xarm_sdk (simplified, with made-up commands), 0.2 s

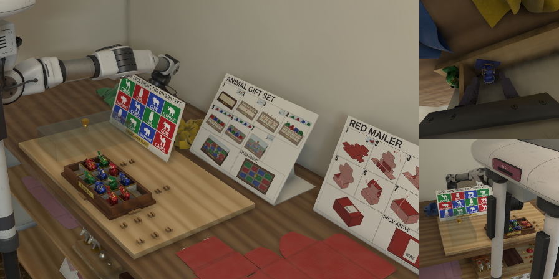R 800 69 69, -55 19 -82, -33 -94 0, 44. Base. Camera -499 -1272 913, 71 55 -44, 63 -77 5
arm.set_servo_cartesian([800.3, 69.1, 69.2, 179.8, 35.3, -19.4])
arm.set_gripper_position(342)
base.move(0.0, 0.0, 0.0)

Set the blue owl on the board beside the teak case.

arm.set_servo_cartesian([795.1, 70.1, 54.0, 179.8, 35.2, -19.4])
